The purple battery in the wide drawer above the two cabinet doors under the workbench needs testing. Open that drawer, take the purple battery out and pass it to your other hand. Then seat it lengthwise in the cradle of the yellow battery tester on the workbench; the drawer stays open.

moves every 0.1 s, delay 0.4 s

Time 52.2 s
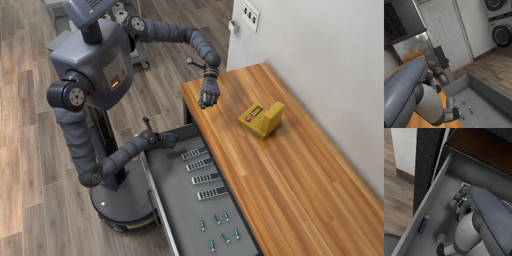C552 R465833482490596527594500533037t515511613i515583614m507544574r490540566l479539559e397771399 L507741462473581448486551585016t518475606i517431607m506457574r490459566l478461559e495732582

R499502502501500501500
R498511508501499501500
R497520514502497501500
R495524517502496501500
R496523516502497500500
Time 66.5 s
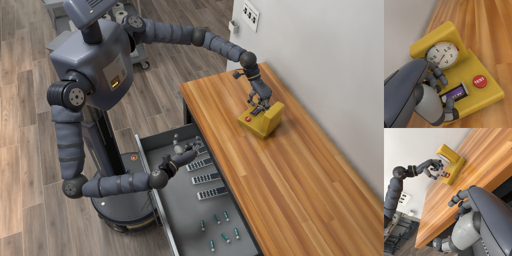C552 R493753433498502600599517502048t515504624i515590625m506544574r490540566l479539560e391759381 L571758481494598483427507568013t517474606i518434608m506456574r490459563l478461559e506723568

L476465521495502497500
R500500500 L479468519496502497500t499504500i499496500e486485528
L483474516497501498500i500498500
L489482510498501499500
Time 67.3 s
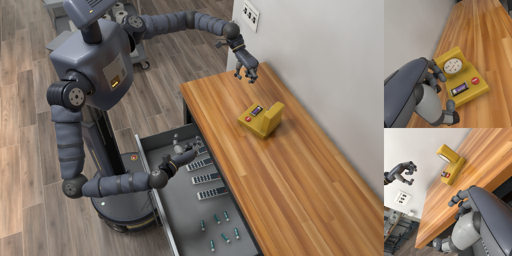C552 R493753433498502600599517502048t515504624i515590625m506544574r490540566l479539560e391759381 L554731496502596472431522569024t516480606i516426608m506456574r490460566l479461559e495714591

hold
hold
hold
hold
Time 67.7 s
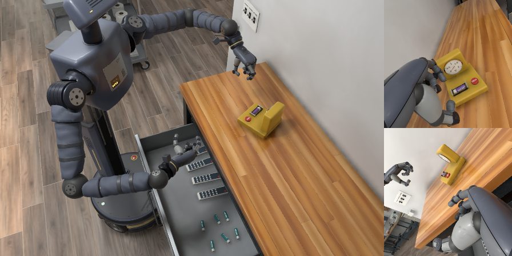C552 R493753433498502600599517502048t515504624i515590625m506544574r490540566l479539560e391759381 L554730497502596472431522569024t516480606i517426608m506456574r490460566l479461559e495714592

hold
hold
hold
hold
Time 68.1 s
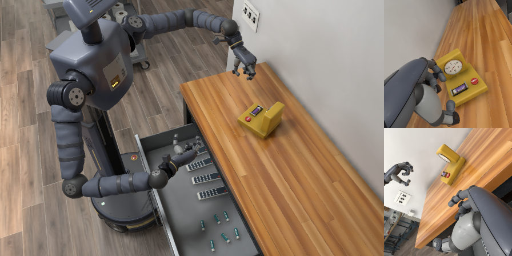C552 R493753433498502600599517502048t515504624i515590625m506544574r490540566l479539560e391759381 L553730497502596472431522569024t516480606i517426608m506456574r490460566l479461559e495714591

hold
hold
hold
hold
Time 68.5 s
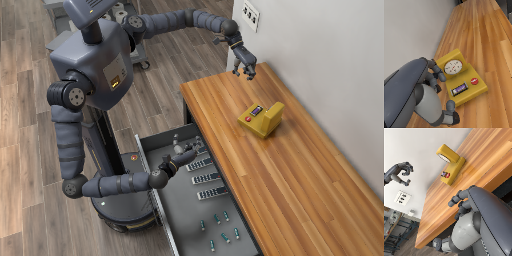C552 R493753433498502600599517502048t515504624i515590625m506544574r490540566l479539560e391759381 L553730497502596472431522569024t516480606i517426608m506456574r490460566l479461559e495714591

done
